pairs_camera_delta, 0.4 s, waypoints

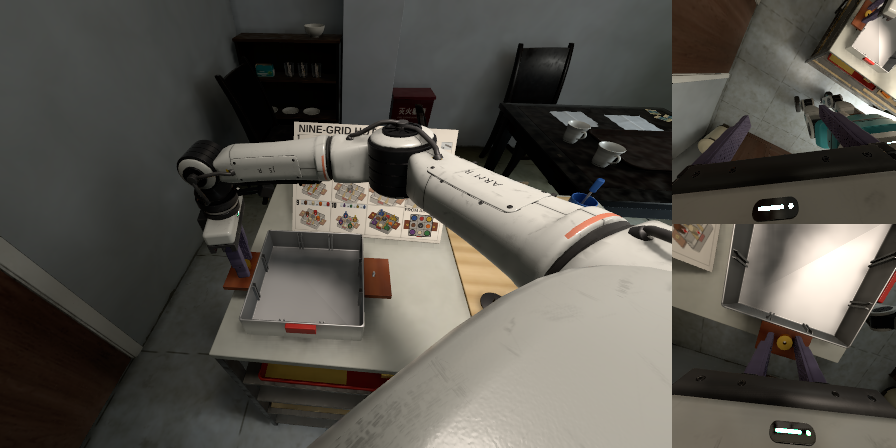R -206 89 609, 0 71 71, 13 70 -70, 38. L -396 107 3, 0 71 70, 82 -40 40, 128. Base. Head -34 45. Camera 574, 0 -71 -70

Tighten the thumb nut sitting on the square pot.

R: position x=+0 y=+0 z=+0 rotation rx=+0.2 ry=-7.7 rz=-7.8 grip=-2 | L: position x=+0 y=+0 z=+0 | base forward=+0 left=+0 turn_left=+0.0 | head pan=+0.1 tilt=+0.0
